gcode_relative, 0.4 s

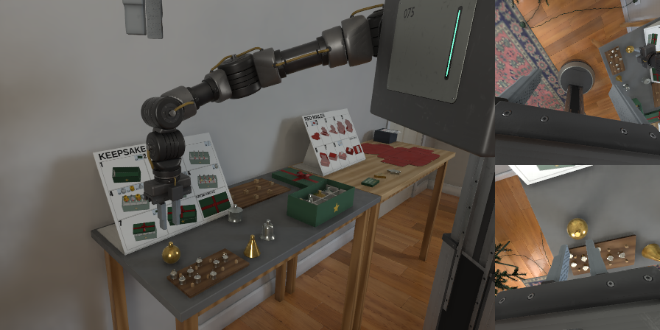R 607 -234 121, 0 0 -100, -77 -63 0, 28. L 571 118 574, 1 0 -100, 0 -100 0, 110. Base. Camera 484 585 546, -9 -95 -31, -100 9 3

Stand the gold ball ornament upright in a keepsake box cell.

T1 G91 G1 X0.7 Y-0.7 Z-11.4
